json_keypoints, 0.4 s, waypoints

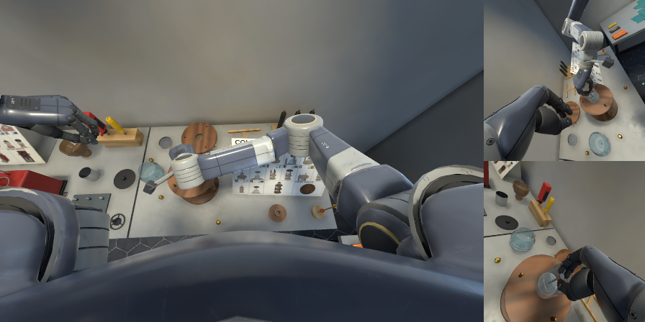R 341 192 245, 4 3 -100, 87 50 5, 9, tips 15 36 123, 23 61 125, 6 59 124, -10 40 63, -21 39 57. L 338 370 455, 2 -5 -100, -37 93 -5, 2, tips 15 -38 125, 25 -55 127, 6 -55 126, -10 -41 61, -22 -40 55. Base. Head -3 66. Camera 92 0 828, 41 -2 -91, -5 -100 0
{"right": {"points": [336.6, 188.2, 364.6, 329.0, 184.9, 244.0, 353.8, 199.1, 245.5], "thumb": [14.8, 36.4, 122.8], "index": [23.3, 61.5, 124.7], "middle": [5.8, 58.6, 123.9], "ring": [-9.8, 40.2, 62.9], "little": [-20.9, 39.1, 56.6]}, "left": {"points": [335.3, 375.2, 575.0, 333.7, 379.6, 454.6, 341.7, 359.6, 455.7], "thumb": [14.9, -38.4, 125.0], "index": [24.8, -54.9, 127.0], "middle": [6.2, -55.1, 126.5], "ring": [-10.0, -41.0, 61.1], "little": [-21.6, -40.4, 55.3]}, "base": [0.0, 0.0, 0.000], "head": [-0.051, 1.150]}

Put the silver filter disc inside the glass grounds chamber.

{"right": {"points": [342.1, 147.1, 400.8, 331.3, 141.8, 280.1, 362.0, 159.7, 281.8], "thumb": [15.3, 31.1, 124.6], "index": [23.3, 63.5, 125.7], "middle": [5.8, 63.0, 125.5], "ring": [-9.8, 40.4, 63.5], "little": [-20.8, 39.4, 57.6]}, "left": {"points": [380.6, 377.6, 503.5, 351.8, 415.3, 380.6, 417.8, 329.3, 386.8], "thumb": [14.9, 6.6, 124.0], "index": [23.5, -99.6, 125.4], "middle": [5.9, -100.5, 125.0], "ring": [-10.0, -39.0, 65.1], "little": [-21.6, -39.4, 59.3]}, "base": [0.0, -0.1, 0.000]}
